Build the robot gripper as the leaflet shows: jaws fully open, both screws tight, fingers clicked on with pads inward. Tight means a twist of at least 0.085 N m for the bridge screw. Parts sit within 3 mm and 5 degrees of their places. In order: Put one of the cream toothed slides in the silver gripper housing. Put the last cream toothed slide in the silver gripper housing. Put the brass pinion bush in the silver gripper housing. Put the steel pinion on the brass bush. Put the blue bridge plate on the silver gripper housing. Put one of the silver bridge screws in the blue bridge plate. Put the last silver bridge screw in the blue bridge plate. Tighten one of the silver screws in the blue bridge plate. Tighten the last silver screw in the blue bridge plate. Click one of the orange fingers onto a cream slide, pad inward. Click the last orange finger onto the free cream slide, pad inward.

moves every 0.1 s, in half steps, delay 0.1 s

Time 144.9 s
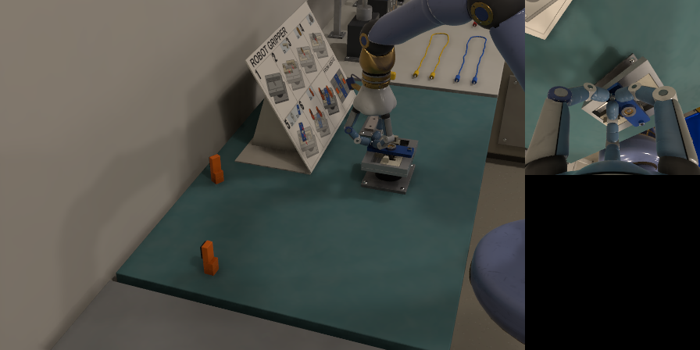C533 R555684564500600500598500519012t500485632i513507632m488507632e593584503

R500500500497384499500m499501500
R500500500497384499500
R500500500498384501500m499500500
R500500500498386501500
R500500500500384500500
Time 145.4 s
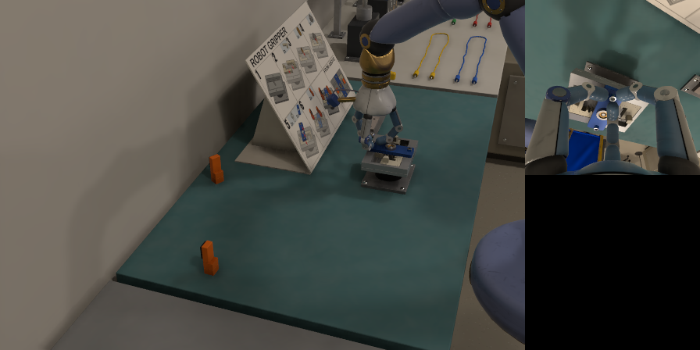C533 R555684564500600499527501596014t500485632i513507632m487507632e598582508

R500500500500384500500
R500498500498384501500
R500498500497384499500
R500500500499386498500
R500500500500384500500
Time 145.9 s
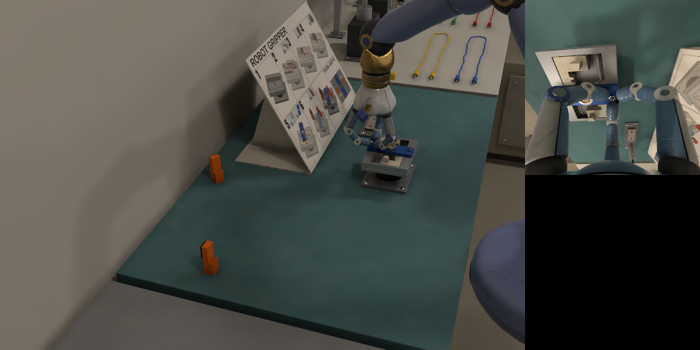C533 R555684564501600500426501567014t500485632i513507632m487507632e603582512

R500500500498384501500
R500500500498384501500
R500500500500384500500
R500500500500384500500
R500500500499384498500
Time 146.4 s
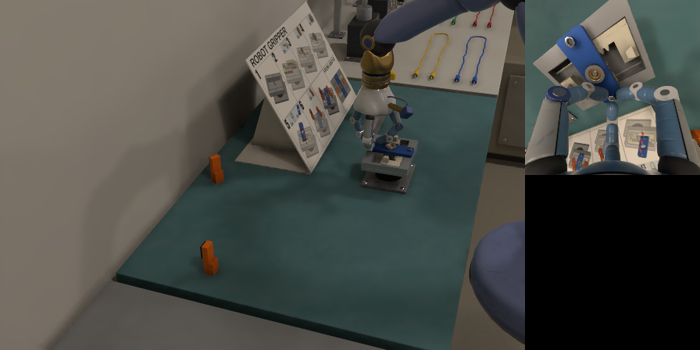C533 R555684564500600500407500464014t500485632i513507632m487507632e607582516

R500500500499384498500
R500498500498384501500
R500498500498384501500
R500500500500384500500
R499502498500384500500
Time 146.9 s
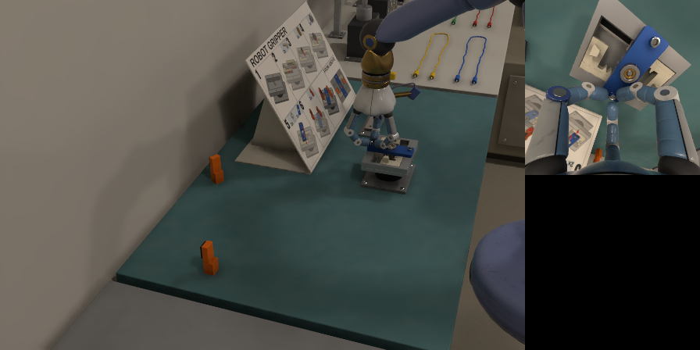C533 R555684564500600500490500400014t500485632i513507632m487507632e612582521

R499500498498386501500
R500498500498384501500
R500500500500392500500
R500500500500434500500e516506518
R500500500500476500500
